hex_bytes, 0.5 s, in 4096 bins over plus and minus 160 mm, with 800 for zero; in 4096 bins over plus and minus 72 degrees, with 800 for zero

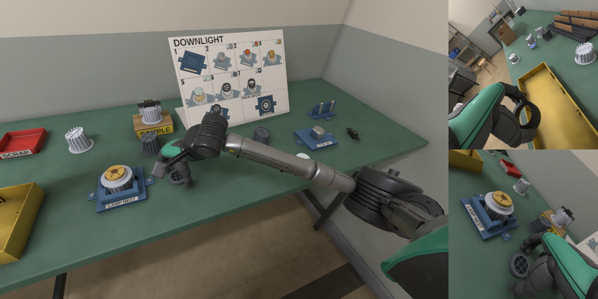R -104 420 341, -2 100 2, -75 -3 66, 66, tips 15 6 124, 24 87 125, 6 87 126, -10 40 66, -21 39 60. L -470 284 159, 0 100 0, 92 0 40, 50, tips 14 -13 124, 24 -78 125, 6 -79 125, -10 -43 56, -22 -42 51. Base. Camera 1286, 3 68 73, 100 -5 0

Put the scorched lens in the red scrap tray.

8418425268008008005778028148008017D78008017CE800800800800800800800800800800800800800A1B800800800800800800800800800800800800800800800800800800
